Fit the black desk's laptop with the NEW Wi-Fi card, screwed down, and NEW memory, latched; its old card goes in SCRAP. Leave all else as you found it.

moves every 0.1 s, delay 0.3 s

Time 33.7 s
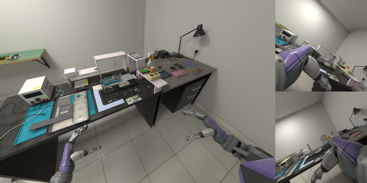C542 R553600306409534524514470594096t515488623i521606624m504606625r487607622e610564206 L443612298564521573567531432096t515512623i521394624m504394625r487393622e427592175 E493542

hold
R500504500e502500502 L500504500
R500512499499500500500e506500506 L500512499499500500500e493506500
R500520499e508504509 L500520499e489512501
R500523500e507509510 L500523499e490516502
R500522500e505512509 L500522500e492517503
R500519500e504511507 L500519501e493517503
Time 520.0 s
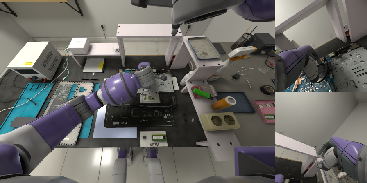C563 R527542332516591538534458584024t515528624i524567625m506566625r490540566e585498290 L511619341510598518507517402000t518461606i519443608m506455562r490456555e438588278 E500563

L497500497491498500500
L495499495486496499500
L494500494483496499500
L494500494483496499500
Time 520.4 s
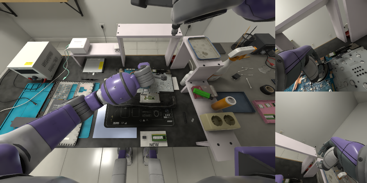C563 R527542332516591538534458584024t515528624i524567625m506566625r490540566e585498290 L510619341510598516507515401000t518461606i519443608m506455562r490456555e438588278 E500563

L494500493482495499500
L495500493482495499500e506493509
L495500494483496499500e502490512
L495502496488497499500e499492509
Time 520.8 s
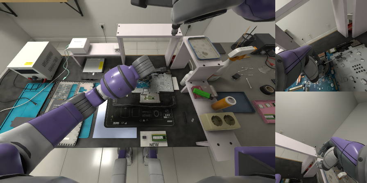C563 R527542332516591538534458584024t515528624i524567625m506566625r490540566e585498290 L508619338511599497512495401000t518461606i519443608m506455562r490456555e441587280 E500563

L497504497493498500500t504475480i507527474e498494506
R500500499 L499505498e497495505
L499505499499500500500e496496504
L499505499499500500500e496497503
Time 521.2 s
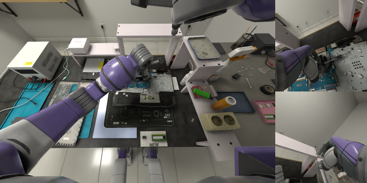C563 R527543332516591538534458584024t515528624i524567625m506566625r490540566e585498290 L506619334514595471519469407000t518461606i519443608m506455562r490456555e442584283 E500563

Li507526476e497497503
L499503499
L500501499
L500499497e498498502
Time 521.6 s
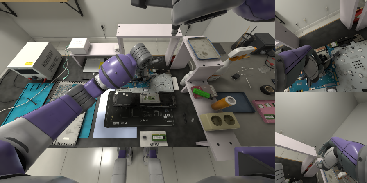C563 R527543331516591538534458584024t515528624i524567625m506566625r490540566e585498290 L506619334514594469519467408000t519460606i519444607m506455562r490456555e441581286 E500563

L501498493e496497503
L504497485t502476482i507527476e494497502
L507497477e494497501
L508498474e494498501
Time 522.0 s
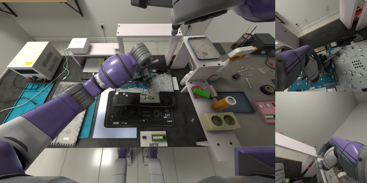C563 R527543331516591538534458584024t515528624i524567625m506566625r490540566e585498290 L506619333514594469519466408000t519460605i519443607m506455562r490456555e440580286 E500563

L508499474e497501499
L507499478
L505499483
L503500490
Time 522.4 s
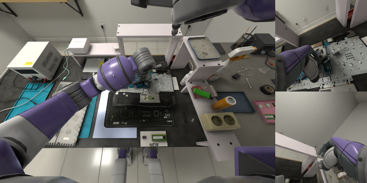C563 R527542331516591538534458584024t515528624i524567625m506566625r490540566e585498290 L508618324514594469519467408000t519460605i519443607m506455562r490456555e437579287 E500563

hold
hold
hold
hold
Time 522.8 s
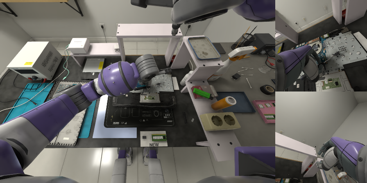C563 R527542331516591538534458584024t515528624i524567625m506566625r490540566e585498290 L510618317514594469519466408000t519460605i519443608m506455562r490456555e438581286 E500563

L502499499499501501500e501497503
L504499498e502494506
L505500499499501501500e503493507
L504502499e503494506
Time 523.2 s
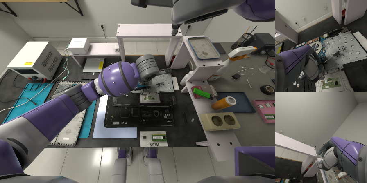C563 R527542331516591538534458584024t515528624i524567625m506566625r490540566e585498290 L510618317514594469519466408000t519460605i519443608m506455562r490456555e438581286 E500563

L502503499499500501500e501494505
L501503500e499495504
L500502500500500500500e498495504
L500500500e497495504
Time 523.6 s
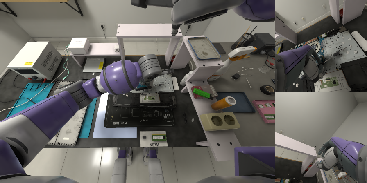C563 R527542331516591538534458584024t515528624i524567625m506566625r490540566e585498290 L512618316512594467519465408000t519460605i519443608m506455562r490456555e439578288 E500563

L500498500e498496504
L500496500
L500496500
L500497500
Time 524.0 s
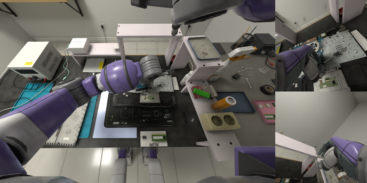C563 R527543331516591538534458584024t515528624i524567625m506566625r490540566e585498290 L512619316512594467519465408000t519460605i519443608m506455562r490456555e438576290 E500563

hold
hold
hold
hold
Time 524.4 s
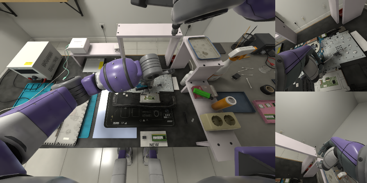C563 R527542331516591538534458584024t515528624i524567625m506566625r490540566e585498290 L512617316512594467519465408000t519460605i519443608m506455562r490456555e438575291 E500563

Lt501476483i507527475
hold
hold
L500502500500500499500
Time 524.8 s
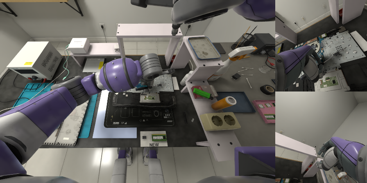C563 R527542331516591538534458584024t515528624i524567625m506566625r490540566e585498290 L512617316512594467519465408000t519460605i519443608m506455562r490456555e438575291 E500563

L500504500501500498500
L499505501
L500504500
L500502500
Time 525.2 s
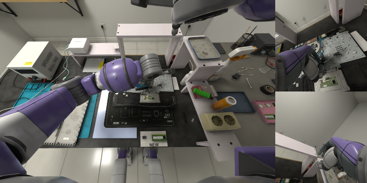C563 R527542331516591538534458584024t515528624i524567625m506566625r490540566e585498290 L512618316512593467519465408000t519460606i518443608m506455562r490456555e438576291 E500563

L500501500
hold
hold
L500499500
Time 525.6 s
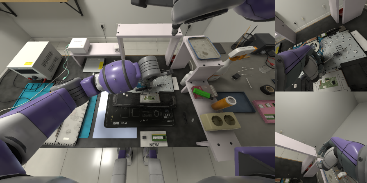C563 R527542331516591538534458584024t515528624i524567625m506566625r490540566e585498290 L512619316513594467518465408000t519460606i518443608m506455562r490456555e437576290 E500563

L500497500
L500495500
L500494500
hold
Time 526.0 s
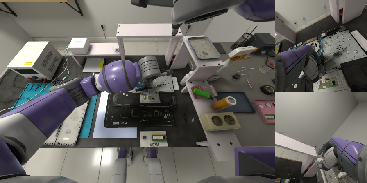C563 R527542331516591538534458584024t515528624i524567625m506566625r490540566e585498290 L512619316513594467518465408000t519460606i518443608m506455562r490456555e437576290 E500563

Li507528474
hold
hold
hold
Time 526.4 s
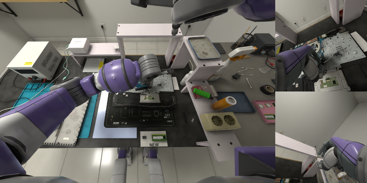C563 R527542331516591538534458584024t515528624i524567625m506566625r490540566e585498290 L512617316513594468518465408000t519460606i518443608m506455562r490456555e437576290 E500563

L501501500499500502500
L501502500499500504500
L500502500
L500503500
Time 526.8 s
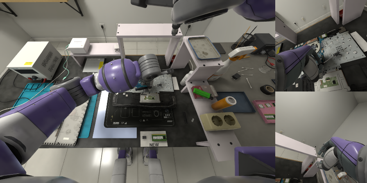C563 R527542331516591538534458584024t515528624i524567625m506566625r490540566e585498290 L512617316513594467518465408000t519460606i519443608m506455562r490456555e437576290 E500563

hold
L500502500
hold
hold
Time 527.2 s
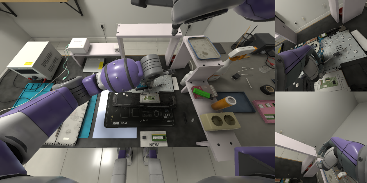C563 R527542331516591538534458584024t515528624i524567625m506566625r490540566e585498290 L512618316510594467519465408000t519460606i519443608m506455562r490456555e439576291 E500563

hold
hold
hold
L499500502497500498500
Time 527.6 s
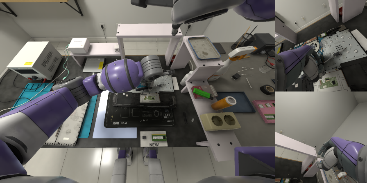C563 R527542331516591538534458584024t515528624i524567625m506566625r490540566e585498290 L512619316510594467519465408000t519460606i519443608m506455562r490456555e439576290 E500563

L499501503495499495500
L499502502494499494500
L499502500495500495500
L500502500497500497500
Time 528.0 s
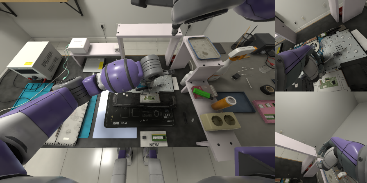C563 R527542331516591538534458584024t515528624i524567625m506566625r490540566e585498290 L512619316511593465519464409000t519460606i519443608m506455562r490456555e439576290 E500563

L500502500
hold
hold
L500501500
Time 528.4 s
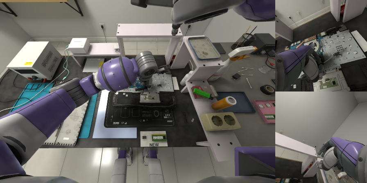C563 R527542331516591538534458584024t515528624i524567625m506566625r490540566e585498290 L512619317518589459517456412000t519460606i519443608m506455562r490456555e437577289 E500563

L500499500t500477483i507527473
L500497500
L500495500
hold
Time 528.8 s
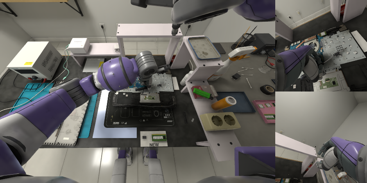C563 R527542331516591538534458584024t515528624i524567625m506566625r490540566e585498290 L512619317518589459517456412000t519460606i519443608m506455562r490456555e437577289 E500563

hold
hold
hold
hold
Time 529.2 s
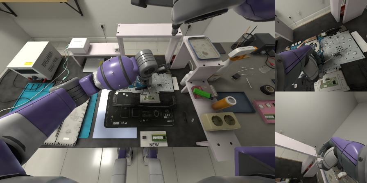C563 R527542331516591538534458584024t515528624i524567625m506566625r490540566e585498290 L512618317518589459517456412000t518460605i519443608m506455562r490456555e437576290 E500563

hold
hold
hold
hold
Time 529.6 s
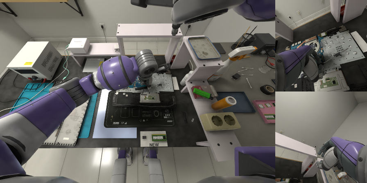C563 R527542331516591538534458584024t515528624i524567625m506566625r490540566e585498290 L512618317518589459517456412000t518460605i519443608m506455562r490456555e437576290 E500563

hold
hold
Lt501477485i507528472
hold
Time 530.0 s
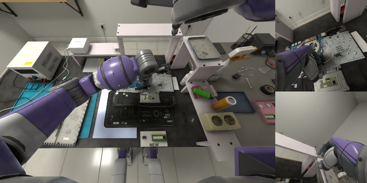C563 R527542331516591538534458584024t515528624i524567625m506566625r490540566e585498290 L512618317518589459517456412000t518460605i519442608m506455562r490456555e437576290 E500563

hold
L500500499500497501500
L501500497501494502500e503498501
L503499495501490503500e505495504
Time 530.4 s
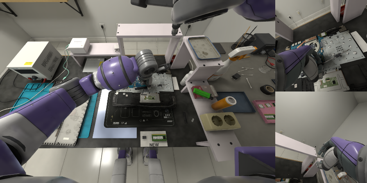C563 R527542331516591538534458584024t515528624i524567625m506566625r490540566e585498290 L512618317518589459517456412000t517460605i519442608m506455562r490456555e437576290 E500563

L503499494501487504500e507494506
L503500494501486504500e507493507
L502500494502487504500e507492507
L502502496501491503500e505494506
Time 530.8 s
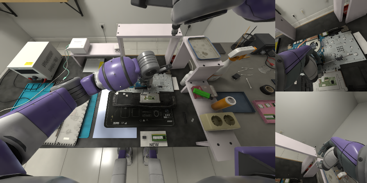C563 R527543331516591538534458584024t515528624i524567625m506566625r490540566e585498290 L512618316519590461526457413000t515459605i519442608m506455562r490456555e438576290 E500563

L501503498500495502500e503495504
L500503499e500495503
Le498495504
L500502500
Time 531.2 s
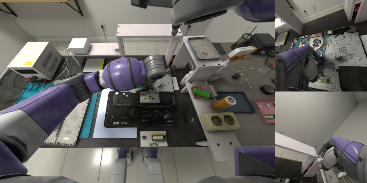C563 R527543331516591538534458584024t515528624i524567625m506566625r490540566e585498290 L514619313521592467543461419000t515459605i519442608m506455562r490456555e441573293 E500563

L500502500
hold
hold
hold
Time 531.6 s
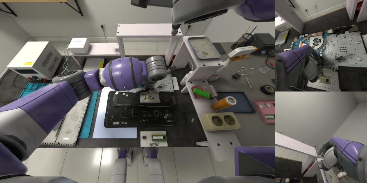C563 R527542331516591538534458584024t515528624i524567625m506566625r490540566e585498290 L514619313521592467545461420000t515459605i519442608m506455562r490456555e441571294 E500563

Lt506478485i507528473
hold
hold
L500499500e498496502
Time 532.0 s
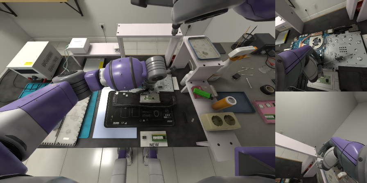C563 R527542331516591538534458584024t515528624i524567625m506566625r490540566e585498290 L514620313521592467545461420000t515459605i519442608m506455562r490456555e441571294 E500563

L500497500e498492504
L499496501498499500500e498491505
L497497502495499500500e498491506
L495497504491499501500e498488508
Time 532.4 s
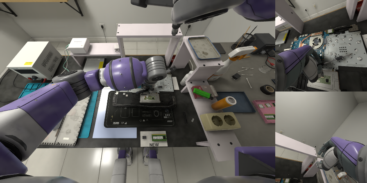C563 R527542331516591538534458584024t515528624i524567625m506566625r490540566e585498290 L514620313520592467545461420000t515459605i519443608m506455562r490456555e441571295 E500563

L494495505488498501500e499485509
L495495505490498501500e500489506
L496497504493499501500e500495503
L498500501e500499501
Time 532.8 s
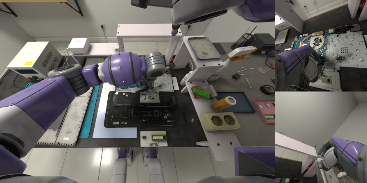C563 R527542331516591538534458584024t515528624i524567625m506566625r490540566e585498290 L512618314520589460546455423000t515459605i519443608m506455562r490456555e440566297 E500563

L499502500499500500500
hold
hold
L500501500
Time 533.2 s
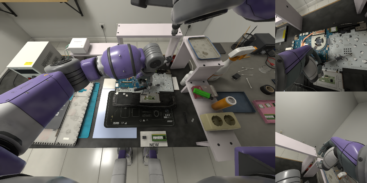C563 R527542331516591538534458584024t515528624i524567625m506566625r490540566e585498290 L511617315520585451548448430000t515459605i519442608m506455562r490456555e440563299 E500563

hold
hold
hold
L500502500500501499500
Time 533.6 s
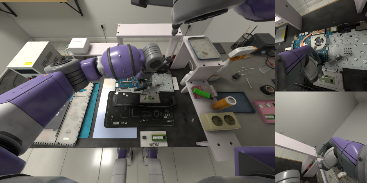C563 R527542331516591538534458584024t515528624i524567625m506566625r490540566e585498290 L510617315520585451548448430000t515459605i519442608m506455562r490456555e440563299 E500563

L501503500
L500503500
L500503500t507478485
hold
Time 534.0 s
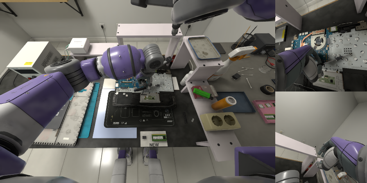C563 R527542331516591538534458584024t515528624i524567625m506566625r490540566e585498290 L511618315521585451548447429000t515459605i519442608m506455562r490456555e440564299 E500563

hold
L500499499
L500497499500500499500
L500495500
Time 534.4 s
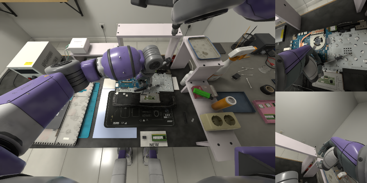C563 R527542331516591538534458584024t515528624i524567625m506566625r490540566e585498290 L511619315521585451547447429000t515460605i519443607m506455562r490456555e440564299 E500563

L500494500500500500500
hold
hold
hold
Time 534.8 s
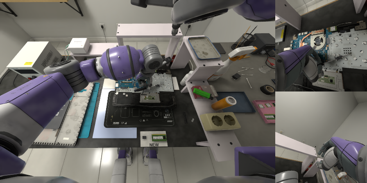C563 R527542331516591538534458584024t515528624i524567625m506566625r490540566e585498290 L511617315521584451547447429000t516460605i519443607m506455562r490456555e439564299 E500563

hold
hold
L503499504500502500500
L507498508500504499500
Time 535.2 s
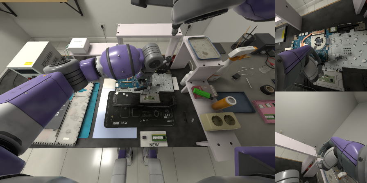C563 R527542331516591538534458584024t515528624i524567625m506566625r490540566e585498290 L511616315521585451547447429000t516460605i519443607m506455562r490456555e440563299 E500563

L511497514501505498500
L514496518501507497500
L514497521501508497500
L512499522501509498500
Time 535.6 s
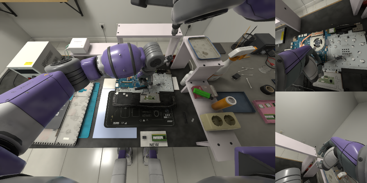C563 R527542331516591538534458584024t515528624i524567625m506566625r490540566e585498290 L512616316520584450544447428000t516460605i519443607m506455562r490456555e441563300 E500563

L509500522501509498500
L507500523501508498500
L506501523501508499500t507477485i507527474
L506502522502509499500
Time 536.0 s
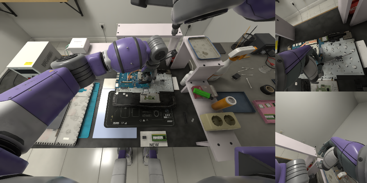C563 R527542331516591538534458584024t515528624i524567625m506566625r490540566e585498290 L517615324518584449535446424000t516460605i519443607m506455562r490456555e447560301 E500563

L506502521502508498500
L505502518501507499500e513491502
L503503512501505499500e510492502
L501505507e505495501
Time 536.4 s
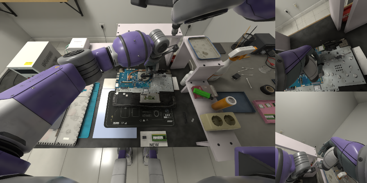C563 R527542331516591538534458584024t515528624i524567625m506566625r490540566e585498290 L521616335512584448522446418000t517460606i519443607m506455562r490456555e454557302 E500563

L501505502e502497501
L500503500e500497502
L500501500
L500500500500500500500
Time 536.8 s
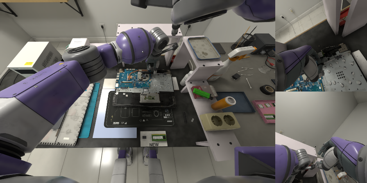C563 R527543331516591538534458584024t515528624i524567625m506566625r490540566e585498290 L522617341509585448515447417000t517460606i519443607m506455562r490456555e458554303 E500563

hold
hold
hold
L499501500500501499500
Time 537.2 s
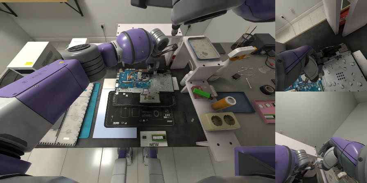C563 R527543331516591538534458584024t515528624i524567625m506566625r490540566e585498290 L522618341509585448515447417000t517460606i519443607m506455562r490456555e458553303 E500563

L499502499500502498500
L499502499500501498500
L499504499500500498500
hold
